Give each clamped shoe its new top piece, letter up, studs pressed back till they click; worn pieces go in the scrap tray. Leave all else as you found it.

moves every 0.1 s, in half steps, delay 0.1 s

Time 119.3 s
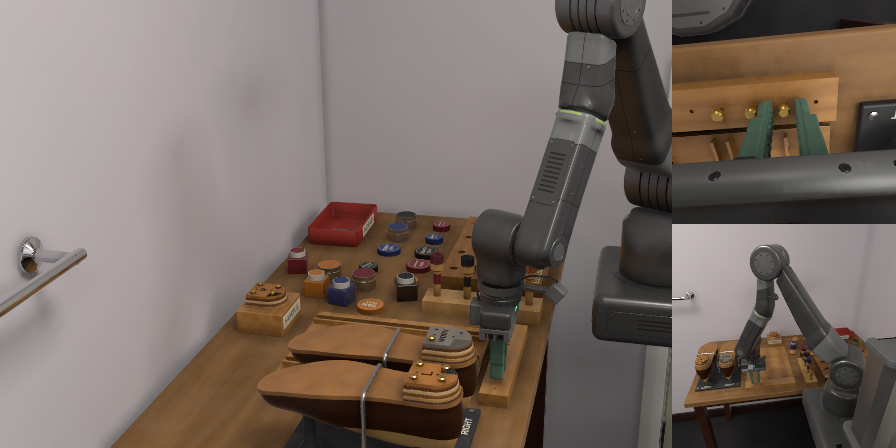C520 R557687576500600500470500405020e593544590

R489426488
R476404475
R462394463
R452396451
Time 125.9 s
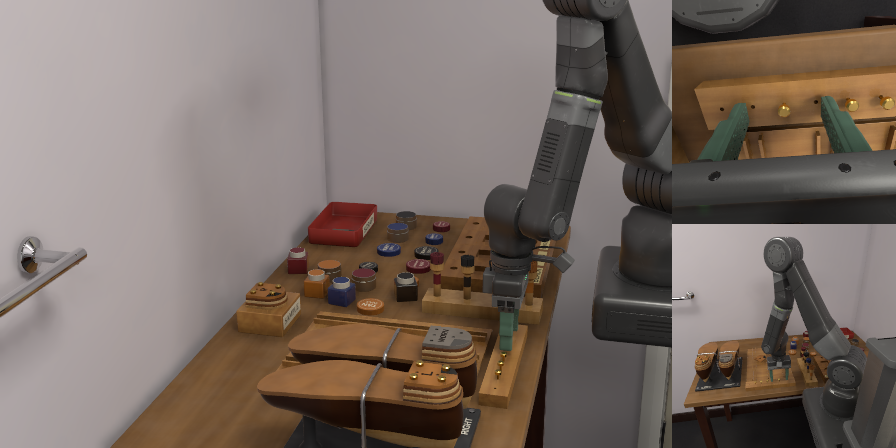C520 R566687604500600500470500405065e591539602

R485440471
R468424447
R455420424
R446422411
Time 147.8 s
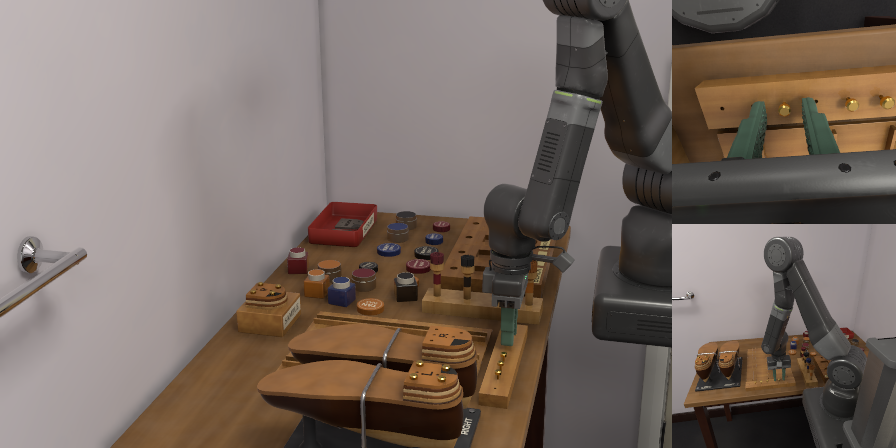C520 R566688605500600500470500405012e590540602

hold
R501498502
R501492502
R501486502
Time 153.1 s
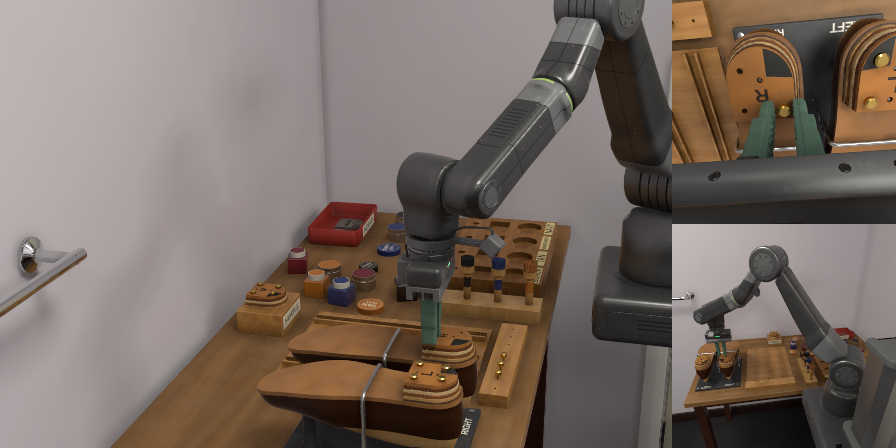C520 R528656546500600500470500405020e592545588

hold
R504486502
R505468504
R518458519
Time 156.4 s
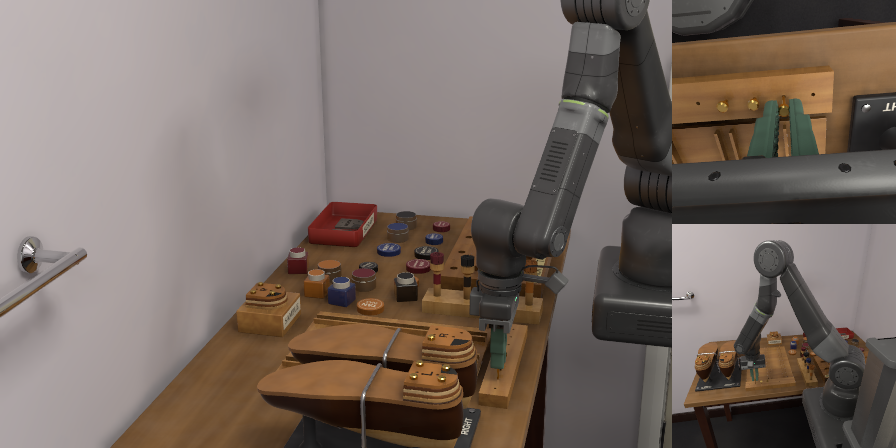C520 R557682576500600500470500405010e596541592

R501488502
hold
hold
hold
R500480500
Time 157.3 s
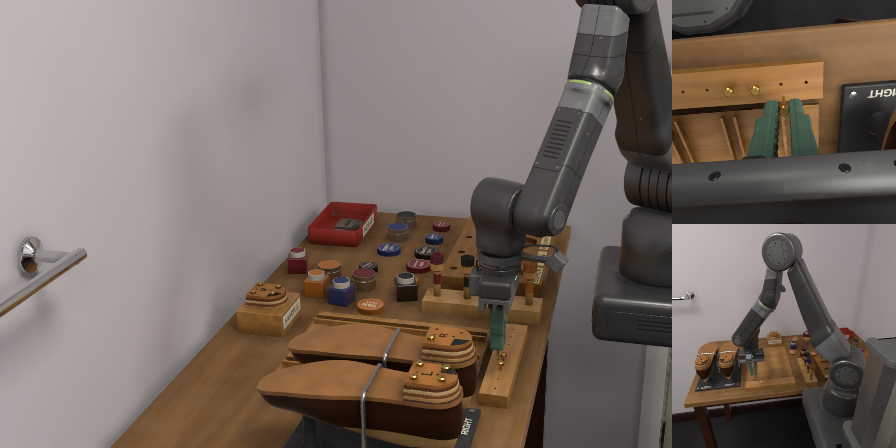C520 R556670573500600500470500405010e603534599

R461406440
R453410425
R448416417
R444440412
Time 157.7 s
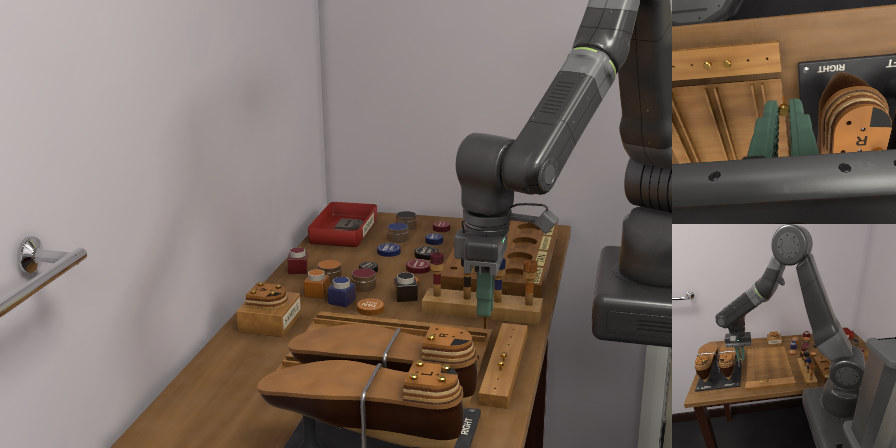C520 R547650559500600500470500405010e606533599

R446470418
R463504443
R484524473
R495520493
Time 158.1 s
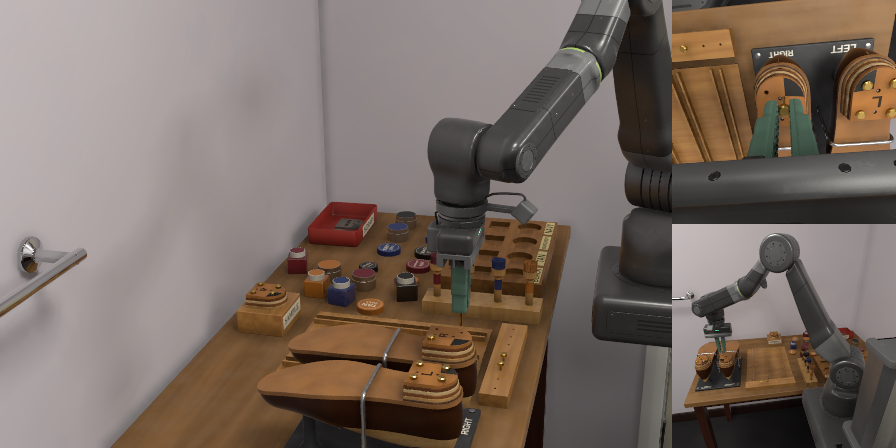C520 R537646544500600501470501405010e600539592

hold
R501500502
hold
hold
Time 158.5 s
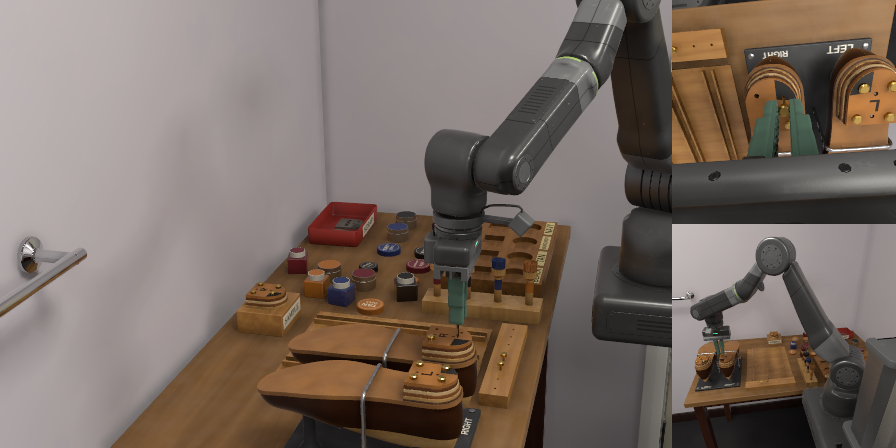C520 R537648544500600500470500405010e600540591

R500502500
R500508500
R500520500
R501530502
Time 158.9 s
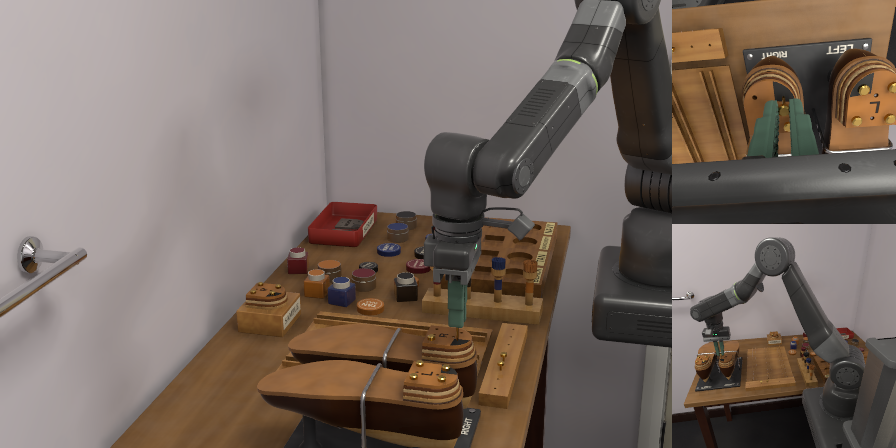C520 R537650543500600500470500405010e599541590

R501534502
R501528502
R502516503
hold
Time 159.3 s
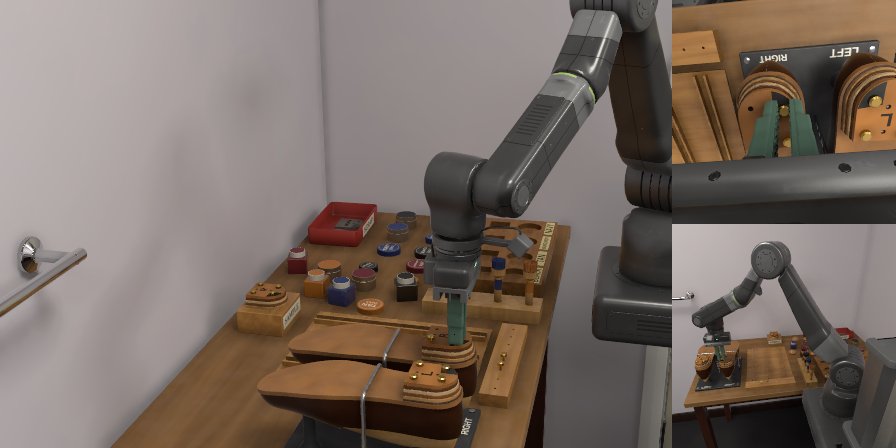C520 R537656544500600500470500405010e597543588

hold
R501500502500500500510
hold
hold
hold
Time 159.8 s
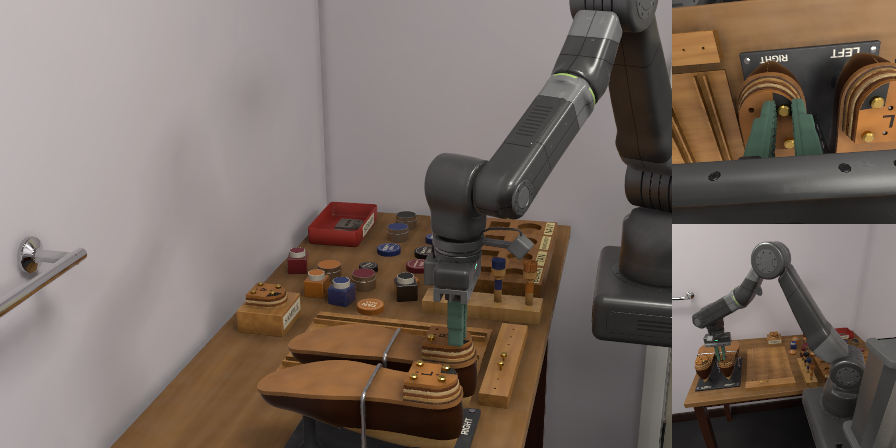C520 R537656544500600500470500405020e597543588

R502490503
R503472505
R513464523
R530472550
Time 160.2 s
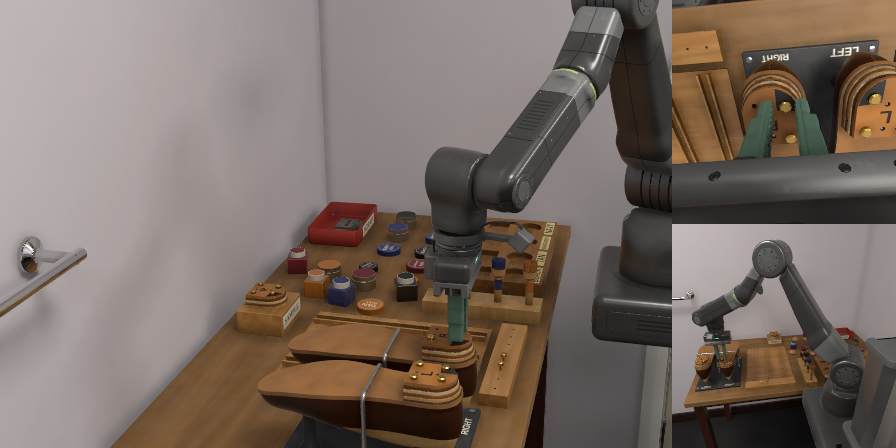C520 R538652545500600500470500405020e599540591

R545500576
R555534594
R558564598
R556582595
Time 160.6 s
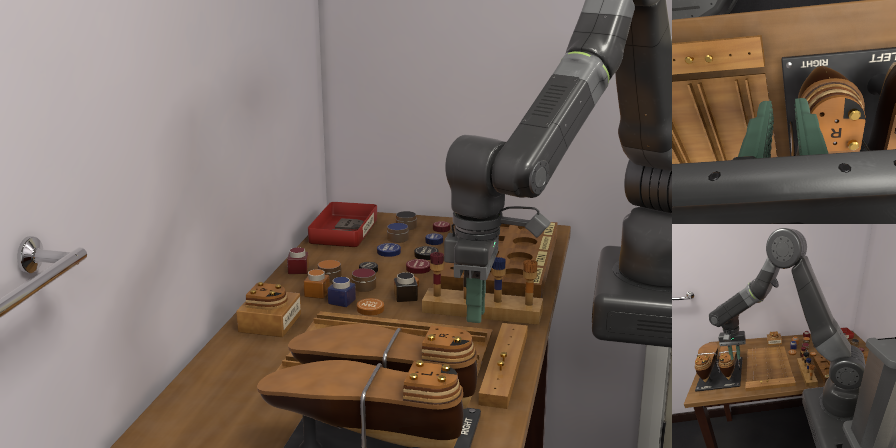C520 R548658564500600500470500405020e604534599

R550590587
R546596580
R537592564
R525582543
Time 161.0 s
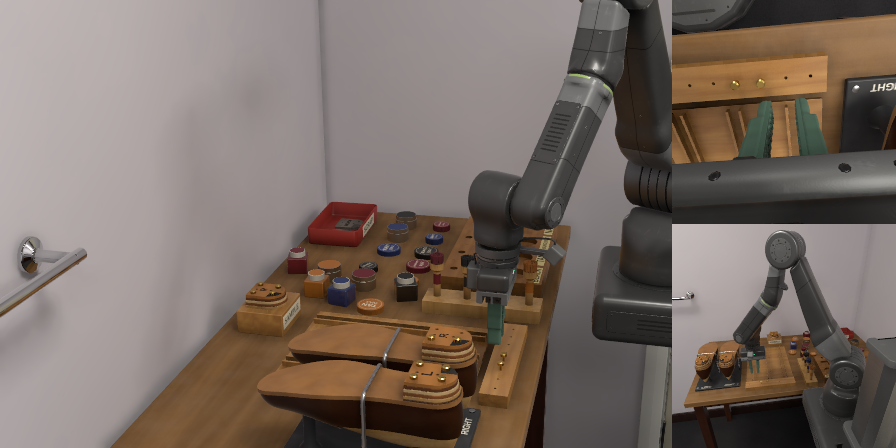C520 R558678580500600500470500405020e598538597

R513562523
R507540510
R503520505
R501506502
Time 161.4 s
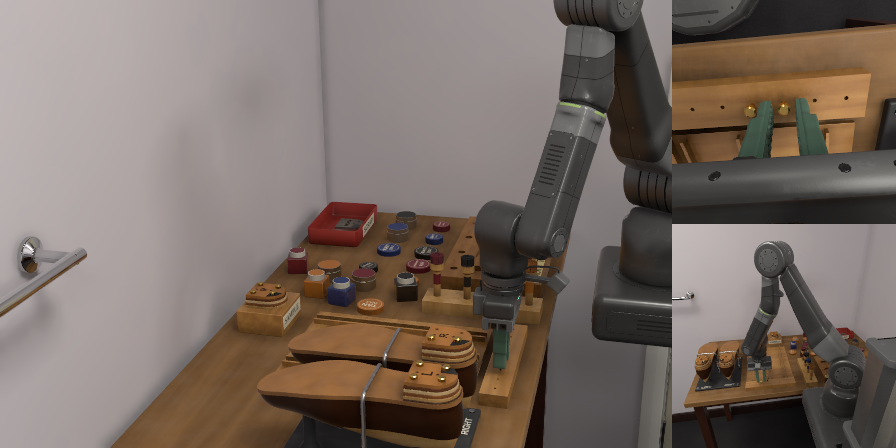C520 R559688583500600500470500405020e592543592

hold
hold
hold
R501500502500500500481
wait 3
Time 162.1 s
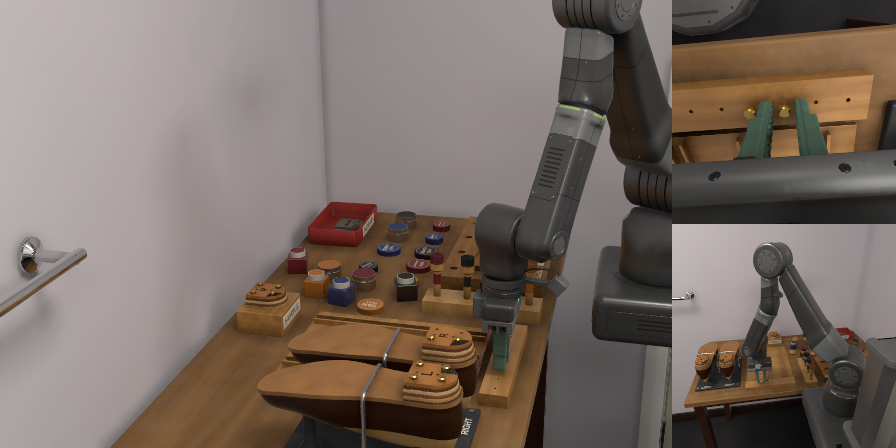C520 R559688583500600500470500405011e592543592

hold
hold
R501494502
R501488502
R501482502
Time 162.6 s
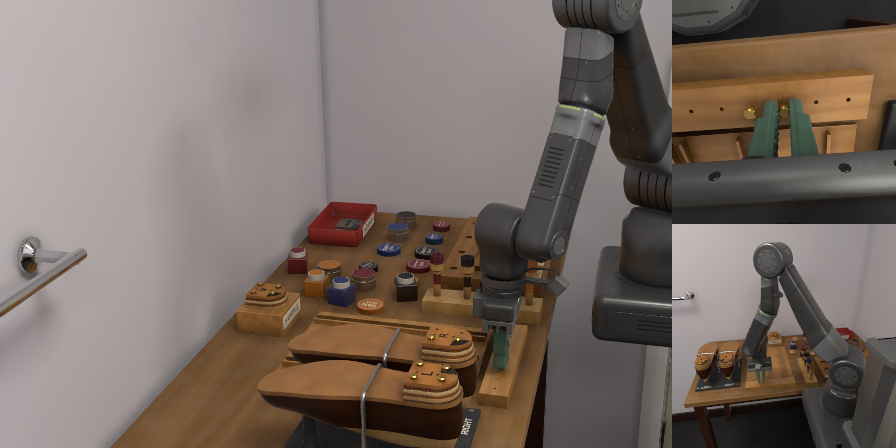C520 R559687583500600500470500405010e593542592

R501480502
R500478500
R500474500
R501478502
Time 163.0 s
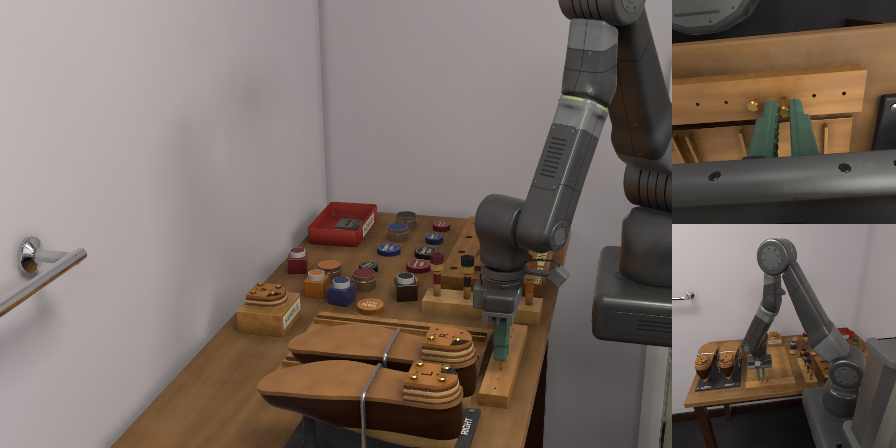C520 R559683583500600500470500405010e596539595

hold
hold
hold
R500482500
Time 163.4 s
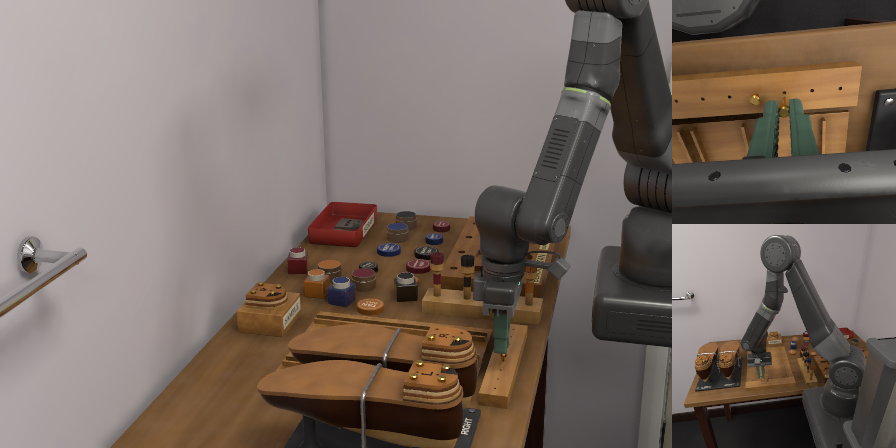C520 R559681583500600500470500405010e597539596

R498462494
R488436479
R476418461
R462412441
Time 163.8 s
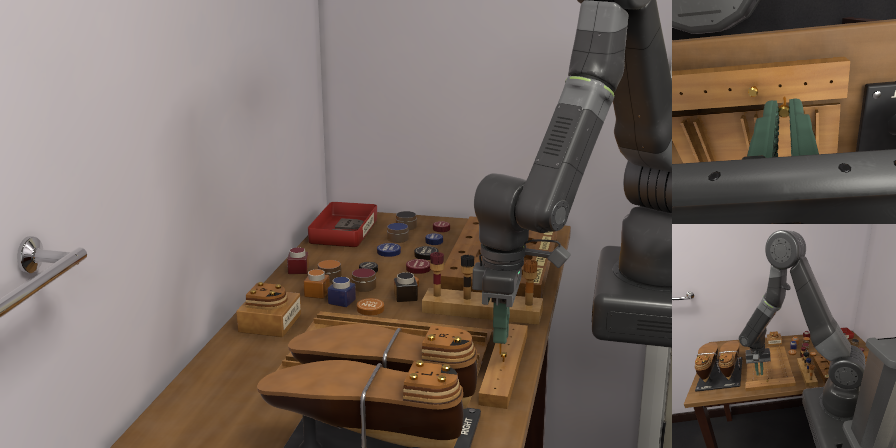C520 R557671580500600500470500405010e603534601

R452414426
R447418415
R447422415
R451436425
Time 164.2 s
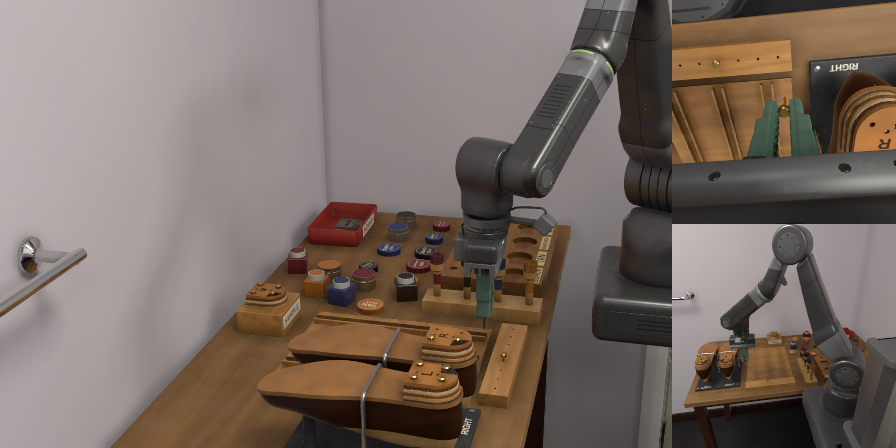C520 R547653563500600501470500405010e605533600

R459456436
R473486458
R488510479
R495514493
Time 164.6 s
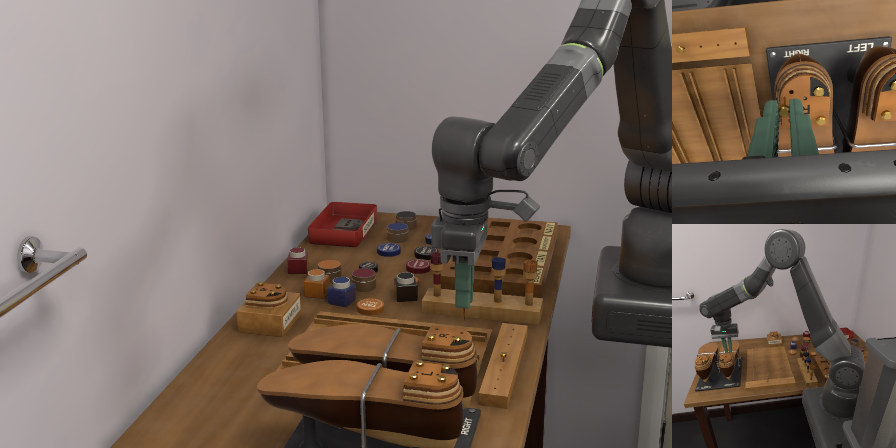C520 R540646551500600501470501405010e602537596

R500504500498500501500
hold
hold
R501504502
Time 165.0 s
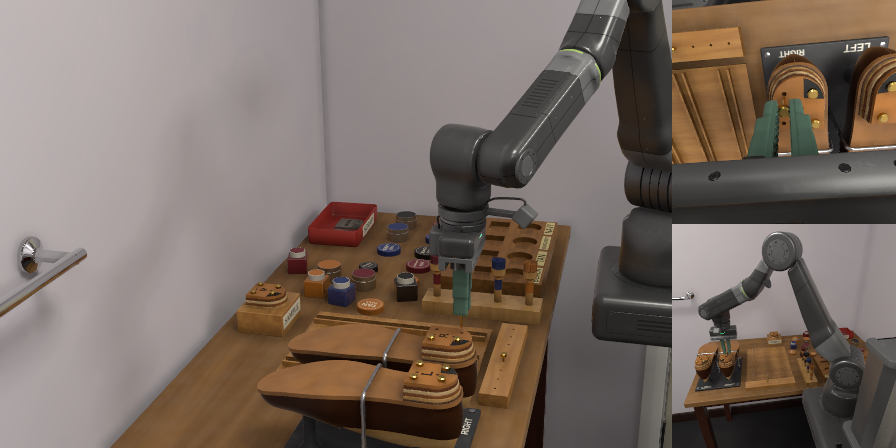C520 R539648551500600500470500405010e602537596

R501512504
R501522504
R501528502
R503532501
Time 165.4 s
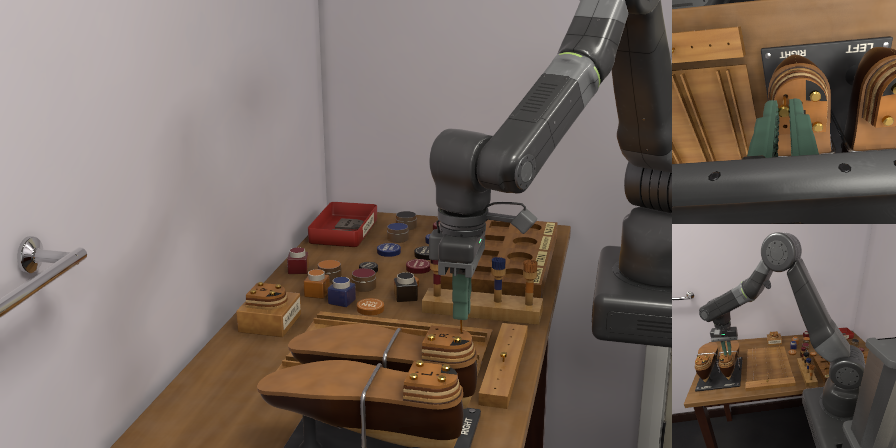C520 R539651551500600500470500405010e600538594

R501528502
R501516502
R501504502
hold
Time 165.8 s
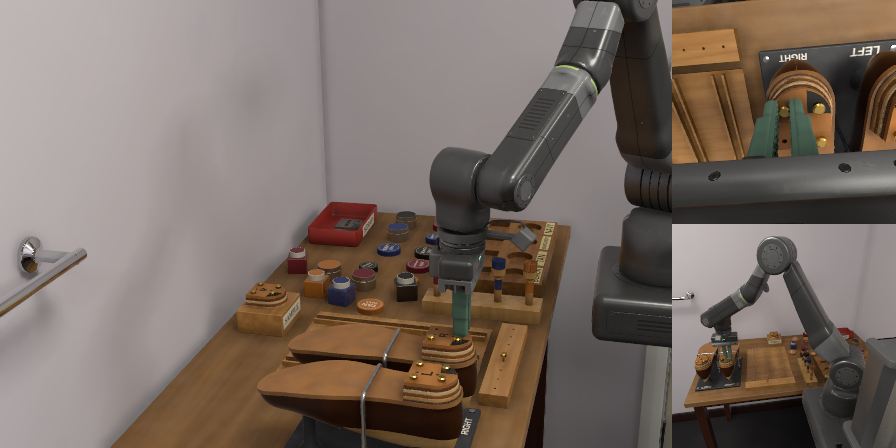C520 R539656551500600500470500405010e599539592

hold
R501500502500500500510
hold
hold
hold
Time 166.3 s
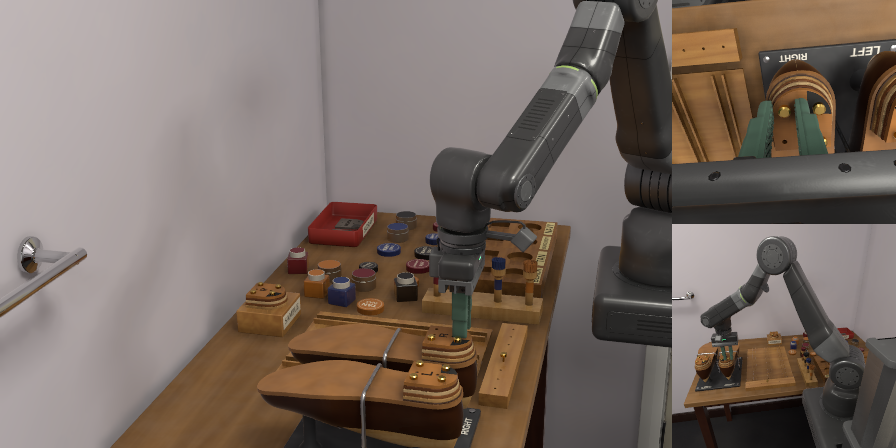C520 R539656551500600500470500405020e599540592

R502488503
R503472505
R510470518
R522484539
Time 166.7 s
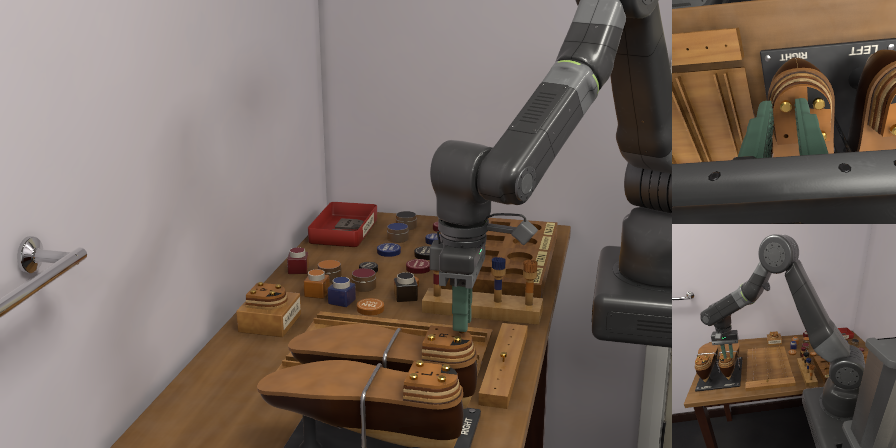C520 R540652552500600500470500405020e601537595

R535514561
R548546581
R555568591
R555578594
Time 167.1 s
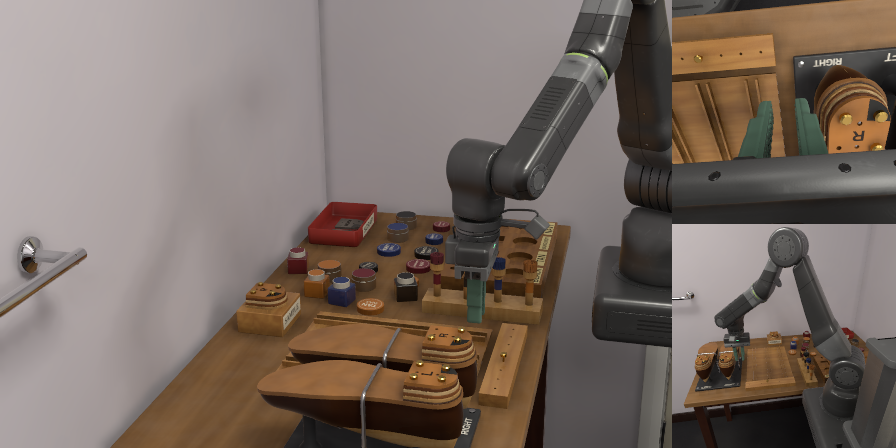C520 R549660568500600500470500405020e604534600

R554582592
R552584590
R545580576
R532574553
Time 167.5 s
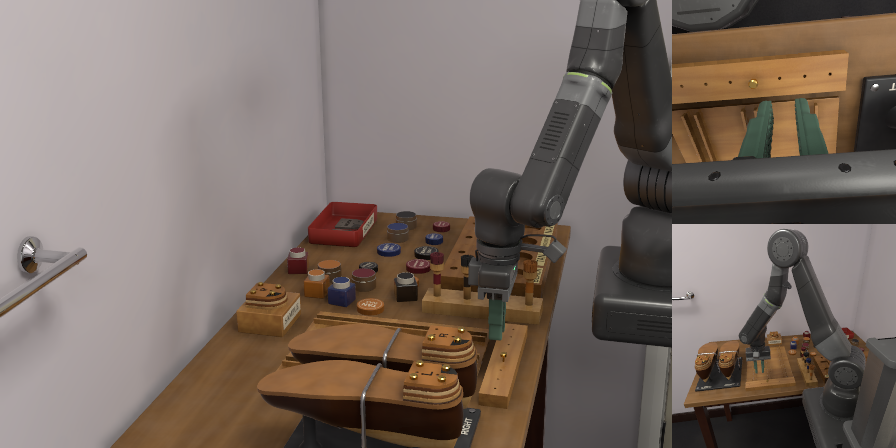C520 R560678586500600500470500405020e598537599

R519558531
R507538514
R502520503
R501508502
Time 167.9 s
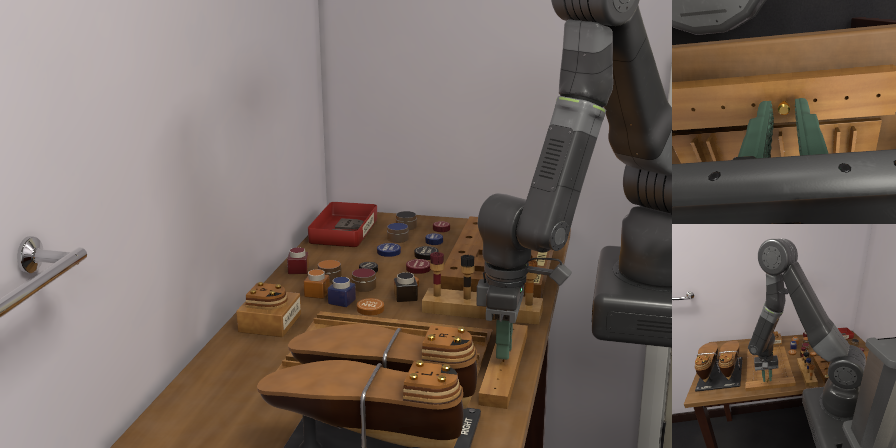C520 R562688590500600500470500405020e592542595

hold
hold
R500498500500500500481
hold
hold
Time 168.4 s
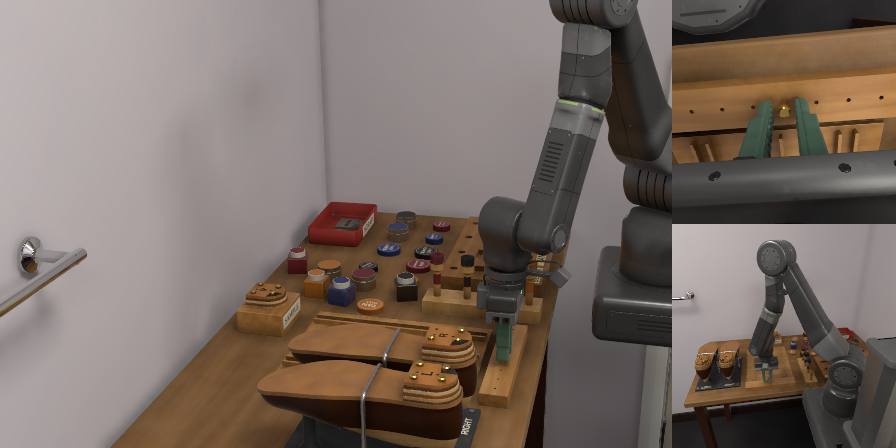C520 R562688590500600500470500405016e592542595

hold
R501496502
R501490502
R501482502
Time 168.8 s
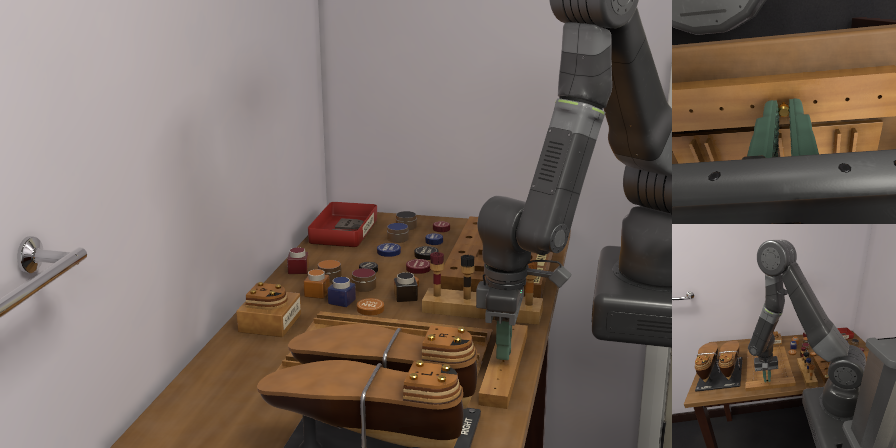C520 R562687590500600500470500405010e592541595

R501478502
R501478502
R501474502
R501478502
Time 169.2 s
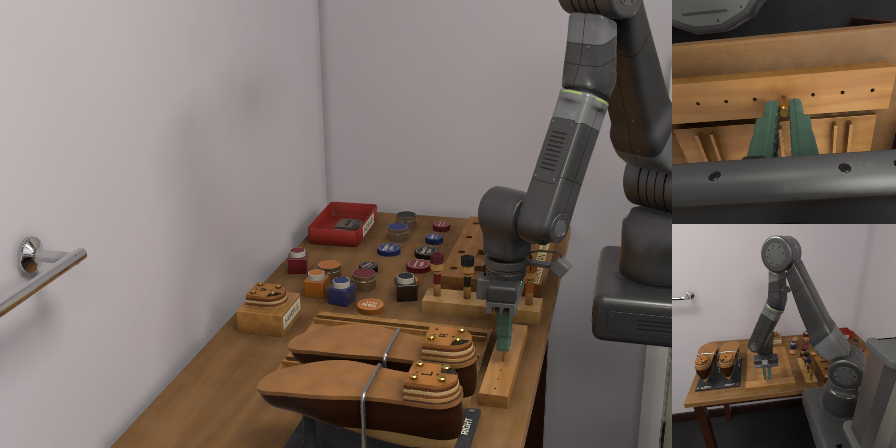C520 R562682590500600500470500405010e596538599

hold
hold
hold
R501498502
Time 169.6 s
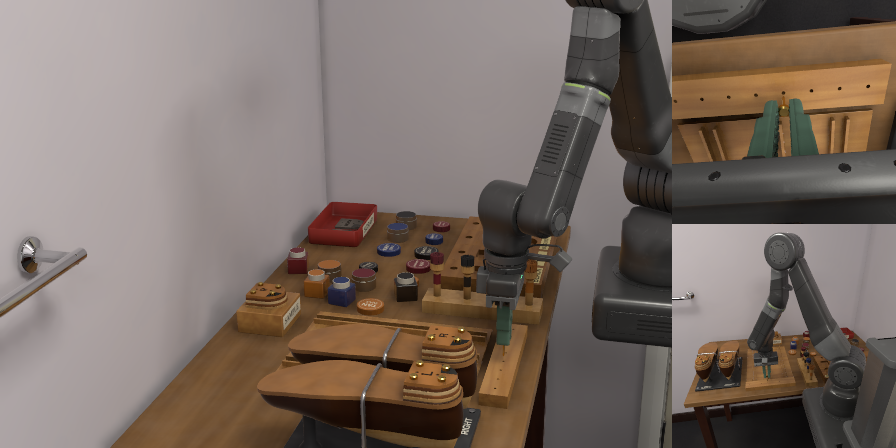C520 R562681590500600500470500405010e597537599

R501488502
R499468498
R486446483
R466426461
